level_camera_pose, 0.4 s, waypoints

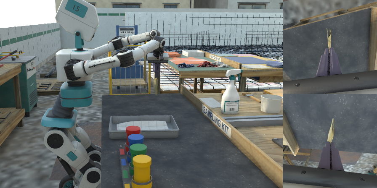R 103 368 1963, -1 89 45, -100 0 -3, 2. L 98 365 2161, 0 98 -21, 100 1 3, 2. Base. Camera 558, 0 24 97, 100 0 0
R526592741499589545400500497002 L525591790500598479600501503002 B500500500

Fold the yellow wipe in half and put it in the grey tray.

R526592741499589545400500497000 L524591790500598479600501503000 B438500500
